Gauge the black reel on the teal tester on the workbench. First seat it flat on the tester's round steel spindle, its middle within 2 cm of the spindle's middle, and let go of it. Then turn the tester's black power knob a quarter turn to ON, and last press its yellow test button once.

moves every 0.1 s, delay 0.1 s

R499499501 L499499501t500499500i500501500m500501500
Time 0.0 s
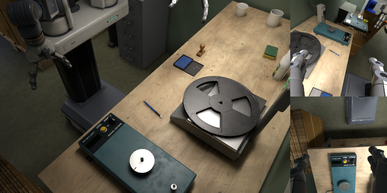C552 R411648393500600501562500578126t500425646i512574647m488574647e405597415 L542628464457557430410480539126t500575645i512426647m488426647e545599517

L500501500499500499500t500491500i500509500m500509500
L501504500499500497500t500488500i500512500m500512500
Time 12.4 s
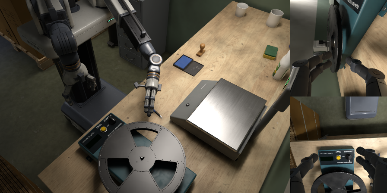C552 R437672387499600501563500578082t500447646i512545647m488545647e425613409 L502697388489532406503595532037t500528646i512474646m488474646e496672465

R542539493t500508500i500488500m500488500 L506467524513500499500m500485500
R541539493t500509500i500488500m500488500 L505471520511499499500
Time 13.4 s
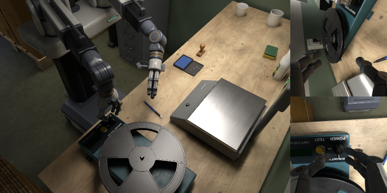C552 R461698383500600500562500578032t500473646i512522647m488522647e446636403 L505683399490550414505587550075t500547645i512455646m488455646e497648472

Rt500509498i500495499m500495499
Rt500499502i500505502m500505502
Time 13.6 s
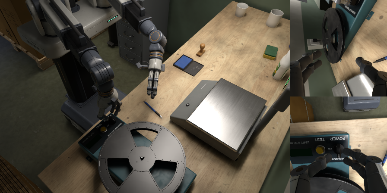C552 R461698383500600500562500578024t500477644i512518645m488518645e446636403 L505683398490550414505587550075t500547645i512455646m488455646e497648472

Rt500499501
R499497501
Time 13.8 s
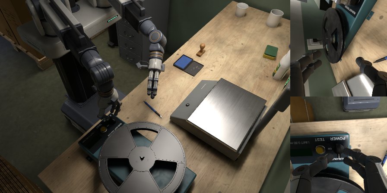C552 R461698383500600500562500578021t500479644i512517646m488517646e446636403 L505683398490550414505587550075t500547645i512455646m488455646e497648472

Rt500499501i500502500m500502500
hold
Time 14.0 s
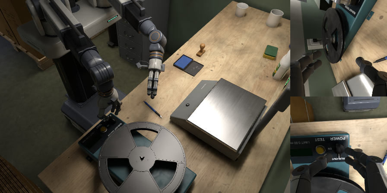C552 R461698383500600500562500578028t500477645i512522647m488522647e446635403 L505683398490550414505587550075t500547645i512455646m488455646e497648472

hold
R500502501t500501500i500499500m500499500
R500506502
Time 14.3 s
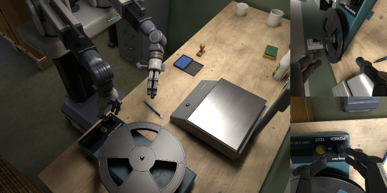C552 R461698383500600500562500578028t500477646i512522647m488522647e446635403 L505683398490550414505587550075t500547645i512455646m488455646e497648472

R500511502
R500515501t500505500i500496500m500496500
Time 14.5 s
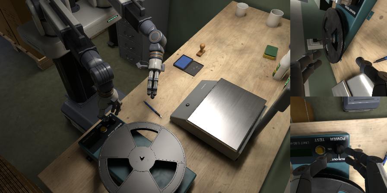C552 R461699383500600500562500578027t500477646i512521647m488521647e446636403 L505683398490550414505587550075t500547645i512455646m488455646e497648472

R499514501t500505500i500495500m500495500
R499509501t500505500i500495500m500495500
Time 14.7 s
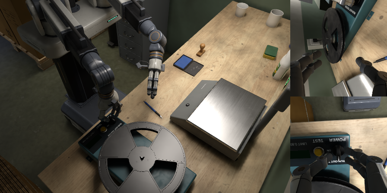C552 R461702383500600500562500578025t500478646i512520647m488520647e446639403 L505683398490550414505587550075t500547645i512455646m488455646e497648472

R499504501t500505500i500495500m500495500
Rt500505500i500495500m500495500
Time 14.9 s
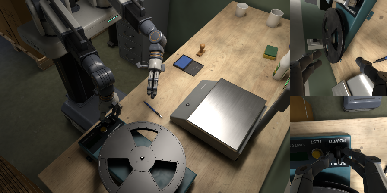C552 R461705383500600500562500578018t500482646i512517647m488517647e446641403 L505683398490550414505587550075t500547645i512455646m488455646e497648472

R500499501t500505500i500495500m500495500
Rt500505500i500495500m500495500
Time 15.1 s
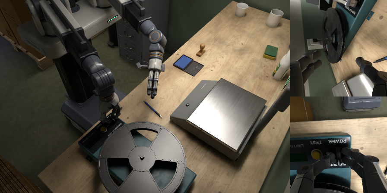C552 R461705383500600500562500578014t500484646i512515647m488515647e446641403 L505683398490550414505587550075t500547645i512455646m488455646e497648472

Rt500501500i500495500m500495500
R500498501500502500500t500504498i500497499m500497499
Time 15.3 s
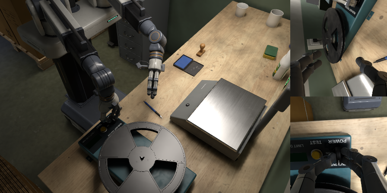C552 R461705383500600500562500578009t500486646i512512647m488512647e446641403 L505683398490550414505587550075t500547645i512455646m488455646e497648472

R500499501500510500500t500512494i500492496m500492496
R499499501500521500500t500520490i500486493m500486493
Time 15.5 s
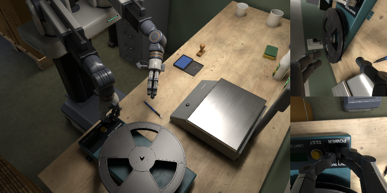C552 R461705383500600500563500578009t500486646i512511647m488511647e446641403 L505683398490550414505587550075t500547645i512455646m488455646e497648472

R499498501500533500500t500522489i500485493m500484492
R499498501500541500500m500483492
